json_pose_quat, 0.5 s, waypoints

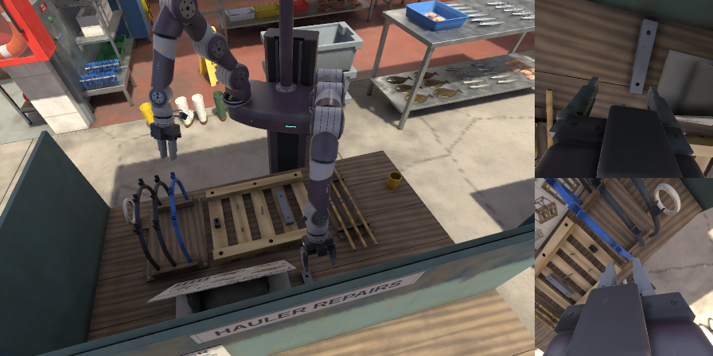R 405 -338 335, 33 -2 -94, -8 -100 -1, 32. L 571 272 105, 28 17 -94, 50 -87 0, 87. Base. Camera 1007 260 1033, -62 -22 -75, -28 96 -5
{"right": {"position": [0.405, -0.338, 0.335], "rotation": [0.003, 0.985, -0.040, 0.170], "gripper": 0.032}, "left": {"position": [0.571, 0.272, 0.105], "rotation": [0.045, -0.952, -0.255, -0.161], "gripper": 0.087}, "base": [0.000, 0.000, 0.000]}

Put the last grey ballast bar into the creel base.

{"right": {"position": [0.404, -0.338, 0.335]}, "left": {"position": [0.622, 0.283, 0.052], "rotation": [0.045, -0.950, -0.259, -0.171]}}
